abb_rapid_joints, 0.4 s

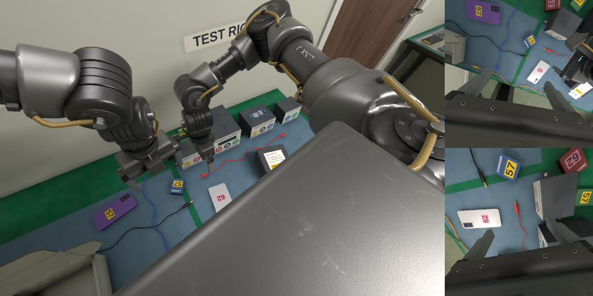R joints 85 30 -116 110 -64 -13 85, 444 -220 143, 0 1 -100, 99 -14 0, 110. L joints 113 -12 -112 108 -58 14 -151, 383 -55 309, 0 0 -100, 0 -100 0, 110. Torso joints 889. Base. Camera 105 -44 772, 43 -34 -84, -62 -79 0
T_ROB_R: MoveAbsJ [85.4,30.3,-116.4,109.7,-63.5,-13.3,85.2], vmax, fine, tool0;
T_ROB_R: g_MoveTo 110.0;
T_ROB_L: MoveAbsJ [113.1,-11.9,-112.3,107.7,-57.6,13.7,-150.9], vmax, fine, tool0;
T_ROB_L: g_MoveTo 110.0;
Set_torso [888.9];
Set_base [0.0,0.0,0.0];

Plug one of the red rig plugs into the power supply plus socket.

T_ROB_R: MoveAbsJ [75.0,35.4,-115.8,104.3,-49.1,-19.7,70.6], vmax, fine, tool0;
T_ROB_R: g_MoveTo 61.8;
T_ROB_L: MoveAbsJ [113.1,-11.9,-112.3,107.8,-57.6,13.6,-150.9], vmax, fine, tool0;
